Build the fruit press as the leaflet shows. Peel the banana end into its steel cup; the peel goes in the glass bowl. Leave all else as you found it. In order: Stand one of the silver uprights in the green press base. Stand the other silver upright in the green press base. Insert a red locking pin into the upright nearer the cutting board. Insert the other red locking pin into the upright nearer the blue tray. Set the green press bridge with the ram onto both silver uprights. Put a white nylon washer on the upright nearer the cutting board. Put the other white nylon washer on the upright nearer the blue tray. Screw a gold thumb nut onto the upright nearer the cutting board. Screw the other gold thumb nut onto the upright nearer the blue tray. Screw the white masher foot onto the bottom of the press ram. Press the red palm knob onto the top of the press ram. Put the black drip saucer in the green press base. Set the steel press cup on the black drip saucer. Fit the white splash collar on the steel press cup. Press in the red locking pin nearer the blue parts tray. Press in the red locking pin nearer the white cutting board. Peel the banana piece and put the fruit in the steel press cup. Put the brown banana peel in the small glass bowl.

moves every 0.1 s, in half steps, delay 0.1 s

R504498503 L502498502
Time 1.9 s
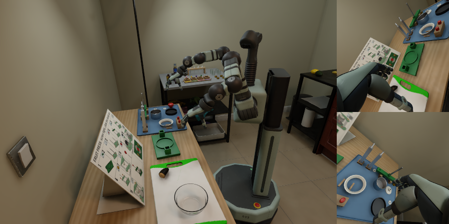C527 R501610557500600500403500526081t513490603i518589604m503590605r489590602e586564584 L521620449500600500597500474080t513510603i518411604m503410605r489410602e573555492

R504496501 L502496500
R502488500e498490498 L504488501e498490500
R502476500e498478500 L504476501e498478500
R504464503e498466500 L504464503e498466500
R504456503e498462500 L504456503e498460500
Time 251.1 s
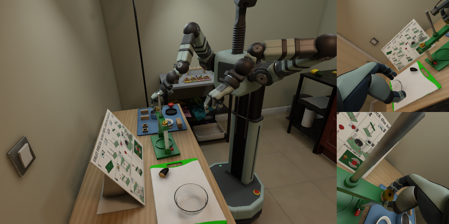C527 R475618502500600501401500515022t511520604i520555606m505554605r492536547e530522538 L540592432488599505592509539040t513487604i519435605m505434605r491466555e635535430

hold
Rt502507499i499495499m500497499
R502498500500498500500t500501500i501500500m501500500
R502498500500496500500t500499500i500501500m500501500
Ri500501500m500501500
R502498500500492500500t501499500i499501500m500501500
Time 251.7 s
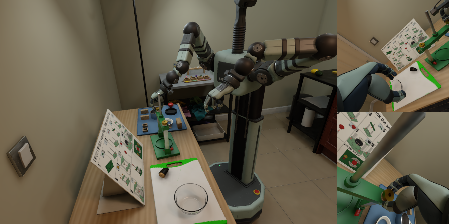C527 R475618501500600501401499513026t510518605i521557606m505556606r492536547e530522538 L540592432488599505592509539040t513487604i519435605m505434605r491466555e635535430

R500498500500482498500i500501500m500501500
R500500502500446498500t501495500i500505500m500505500
R499500504498410498500t501492499i500509499m500510499r500499504
R501500506498392498500r500498506
R501500506496388497500t501497500m500505500r500498507
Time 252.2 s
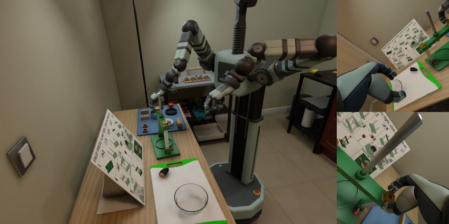C527 R475618501500600501405501468038t511512604i520563606m505564605r492535548e524517551 L540592432488599505592509539040t513487604i519435605m505434605r491466555e635535430

R502500502496386499500t501501501i500501500
R502500500498386500500r500500503
R500500500498386500500t501502500m500499500
R502498500498386500500
R502498502498386500500t500501500r500500501
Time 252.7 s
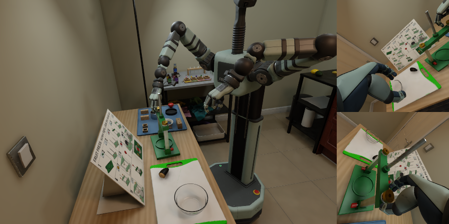C527 R475618501500600500476500403041t513512605i520566606m505566605r492534555e509523568 L540592432488599505592509539040t513487604i519435605m505434605r491466555e635535430

R502498502500386500500
R502500502500386500500
R504500501498388500500
R504500503498388498500
R503498505500396498500
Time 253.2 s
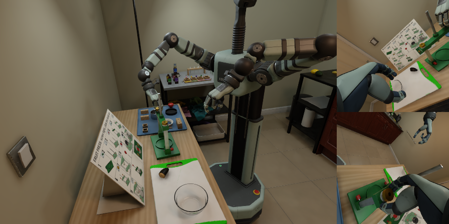C527 R475618500500600499570499429040t513513605i520566606m505566605r492534556e498541561 L540592432488599505592509539040t513487604i519435605m505434605r491466555e635535430

R501498504500432500500
R501498504
hold
hold
hold
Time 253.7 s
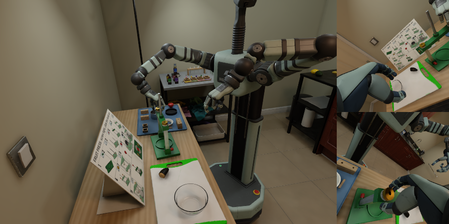C527 R475618501500600499593499463040t513513605i520566606m505566605r492534556e496549557 L540592432488599505592509539040t513487604i519435605m505434605r491466555e636535430

hold
R504500503502500500500t500504500i500496500m500496500
R505498505502502500500t500505500i500494500m500495500
Rt500505500i500494500m500495500
R503498505500504502500t500505500i500494500m500495500
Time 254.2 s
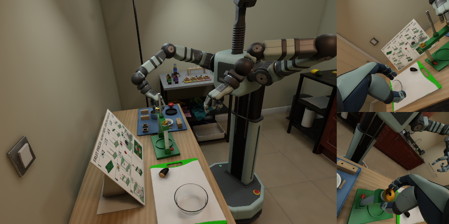C527 R475617501500600500592500462033t513516605i520561606m505562605r492534556e496548557 L540592432489599505592509539040t513487604i519435605m505434605r491466555e636535430

R501500504500508500500t500505500i500494500m500495500
R502498502500518500500t500505500i500494500m500495500
R502500502500548500500t500500499i500499500m500495500
R502500502500582502500t500503499i499497499m500499499
R501498504500600502500t501509498i499495498m500498499r500500499e528426541
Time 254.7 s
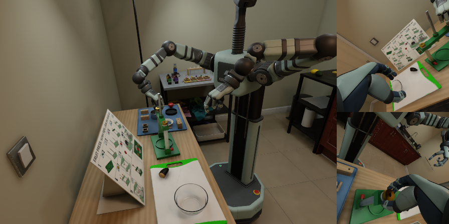C527 R475618501500600501580500440025t512519605i521557606m505556606r492534556e499539560 L539592432489599505592509539040t513487604i519435605m505434605r491466555e636535430

R503498505500602502500t502515497i499492498m500497498r500500497
R502498502500602502500t504516496i499491498m500495498
R502498502500602502500t504516496
R500498500500600502500t505515496i498490497r500500498
R502498500500600502500r500500498
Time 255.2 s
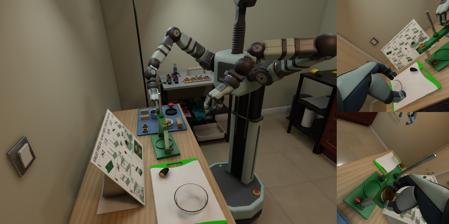C527 R475618502500600501501501400022t511521604i521557606m506555604r492534553e509523568 L540592432489599505592509539040t513487604i519435605m505434605r491466555e635535430

R502498500502602502500r500500498
R502498500500598502500
R500496500500576502500r500500498
R500496500500552502500
R500498498500536500500
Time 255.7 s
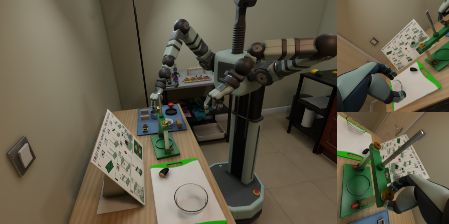C527 R475618502500600501429501429022t511521604i520557606m506555604r492534550e520517558 L540592432488599505592509539040t513487604i519435605m505434605r491466555e635535430

R502498498500532500500t505515496r500501498
R502496500500534500500
R502496498500538500500
R502496498500560500500
R502498498500586502500r500501499
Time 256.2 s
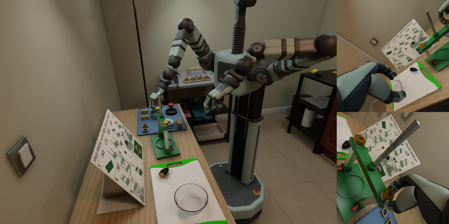C527 R475618502500600501410501456022t512521604i520557606m506555604r492535548e526517549 L540592432489599505592509539040t513487604i519435605m505434605r491466555e635535430

R502496498500600502500
R502496498500596502500e512540435
R502498498500564502500
R502498500
hold
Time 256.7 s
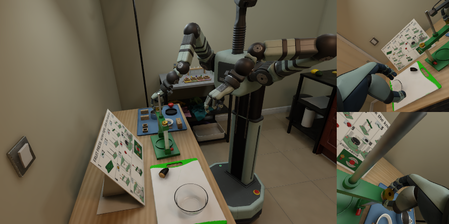C527 R475618502500600501403499525022t512521604i520557606m505555604r492536547e530523537 L540592432488599505592509539040t513487604i519435605m505434605r491466555e635535430

hold
Rt503511497i499492498m500497499
R500498500t501504500i500497500m500499500
R500498500500498500500t500499500i499500500m500501500
R502498500500496500500i499500500
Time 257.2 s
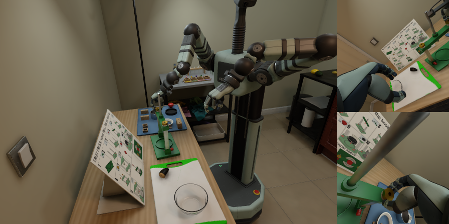C527 R475618502500600501403499525024t512521604i521558606m505555605r492536547e530523536 L540592432488599505592509539040t513487604i519435605m505434605r491466555e635535430

R502498500498492500500t500499500i500501500
R502496500498482498500m500501500
R502498502500450498500t501497500i500503500m500502500
R499500504500418500500t501493499i500507499m500507499r500499502
R501500504498402500500t501492499m500508499r500498505
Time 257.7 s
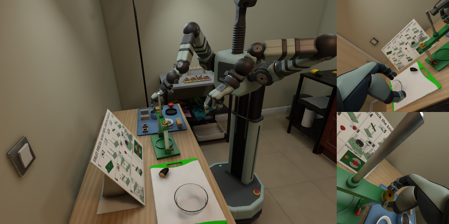C527 R476617501500600501400500499029t512518605i520560606m505559605r492536547e528519543 L540592432488599505592509539040t513487604i519435605m505434605r491466555e635535430

R501500506498398498500t500496500m500506500r500498507
R501500504498398498500r500499505
R502500502498398498500r500500504
R502500500498398498500t500501500
R502498500498396500500
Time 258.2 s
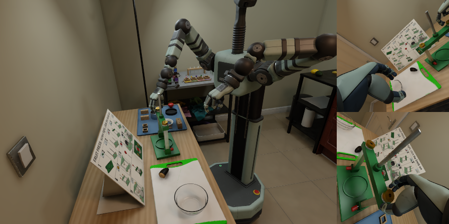C527 R475617501501600500439500421041t512512604i520566605m505566605r492534554e515519564 L540592432488599505592509539040t513487604i519435605m505434605r491466555e635535430

R502498502498396500500
R502498502498396500500
R502500502498396500500
R502500502500398500500
R502500502500398500500
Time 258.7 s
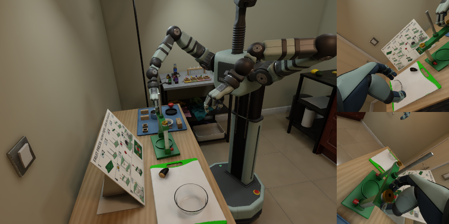C527 R475617501500600500535500406040t512513604i520566605m505566605r492534555e503530567 L540592432488599505592509539040t513487604i519435605m505434605r491466555e635535430

R504498501498398500500
R504498503498398498500
R504498503500404500500
R501500504500438500500
hold
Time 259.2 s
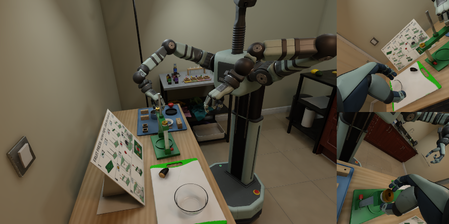C527 R475617501500600499591499459040t512513604i520566605m505566605r492534555e496547557 L539592432489599505592509539040t513487604i519435605m505434605r491466555e636535430

hold
hold
hold
hold
R502500502
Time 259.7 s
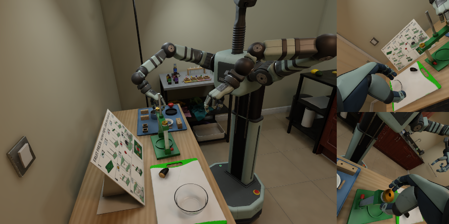C527 R475617501501600499592499462040t512513604i520566605m505566605r492534555e496548557 L540592432488599505592509539040t513487604i519435605m505434605r491466555e636535430

hold
R503498505
hold
hold
R502500502502500502500t500502500i499498500m500499500
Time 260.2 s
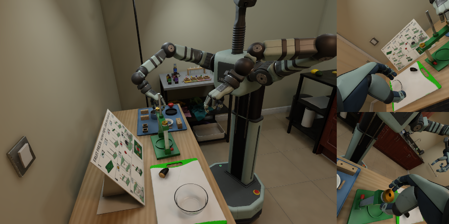C527 R476617501501600500592499462040t512513604i520566605m505566605r492534555e496547557 L540592432488599505592509539040t513487604i519435605m505434605r491466555e636535430

R500500502t500505500i499495500m500496500
R500500500502502502500
R502500502500504500500t500504500i500495500m500496500
R502498502500508500500t500504500i500496500m500496500
R501498504500518500500i500496500m500496500
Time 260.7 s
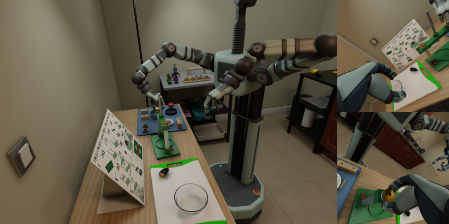C527 R475618501500600501592500460031t513518604i520560605m505561605r492534555e497547557 L540592432488599505592509539040t513487604i519435605m505434605r491466555e636535430

R501498504500554500500t500504500i500495500m500496500
R502498502500592502500t500504500i500501500m500496500e522430544
R501498504500614502500t500499500i500501500m500496500
R503498507500616502500m500496501
R501500504500616502500t501501500i500499500m500501500
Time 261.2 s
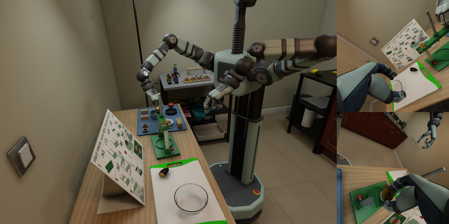C527 R475617501500600501537501407027t512519604i520559605m505556605r492534555e503530567 L540592432488599505592509539040t513487604i519435605m505434605r491466555e636535430

R500500502500616502500t501508499i500496499m500499499
R500500500500616502500t502513498i499494499m500496498r500500498
R502498500500616502500t502516496i499493498m500493497
R502498498500616502500m500495498r500500497
R502498498499616504500t504514496i499492498m499495498
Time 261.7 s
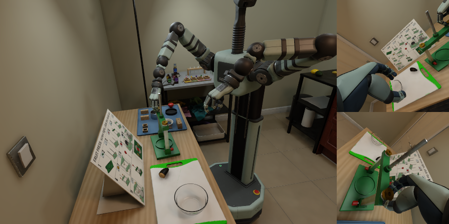C527 R475618502501600501447501416021t511522604i520558605m506554604r492534553e516518563 L539592432489599505592509539040t513487604i519435605m505434605r491466555e635535430

R501496496501618504500r500500498
R502498500500486500500r500500498
R502500500i499491498r500500498
hold
Rm501496499r500500498
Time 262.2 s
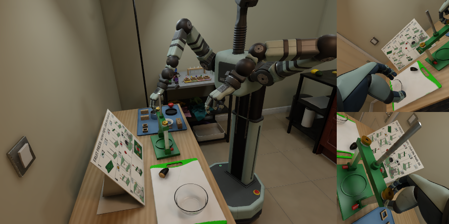C527 R475618502500600501427501432021t512522604i520558605m504553604r492534550e518517560 L540592432488599505592509539040t513487604i519435605m505434605r491466555e635535430

hold
Rt501511497i499492498m500498499
R505498497500498500500t500504499i499497499m500499499
Rt501500500i500501500m499500500r500500501
Rt501500500m500501500
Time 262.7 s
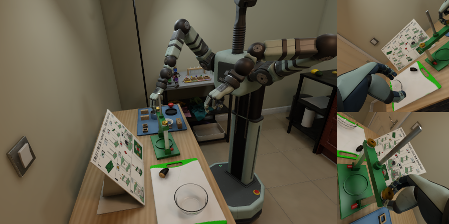C527 R475618502500600501428501431022t512521604i520558605m505553604r492534549e518517560 L540592432488599505592509539040t513487604i519435605m505434605r491466555e635535430

R500500500500496498500t501500500i500502500
R503498494500492500500t501500500m500502500
R505498491500484500500t501498500i500503500m500503500
R507498491498454500500t501495500i500506500m500509500r500500502
R505498497498418498500t501494499m500512500r500500504
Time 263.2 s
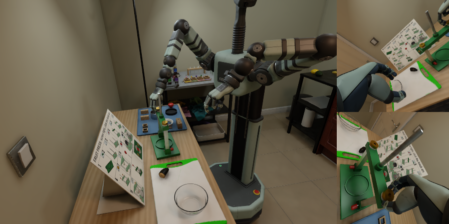C527 R476618501500600501435501424029t512517604i520561605m505557604r492534550e516518562 L540592432488599505592509539040t513487604i519435605m505434605r491466555e635535430

R499498504498398498500t501494500m501510501r500500504
R497500506498392500500t500497500m501504501r500500503
R499500504498392500500t500500501r500500502
R502500502498392500500t500501500m500498500
R504500501500392500500m500499500r500500501
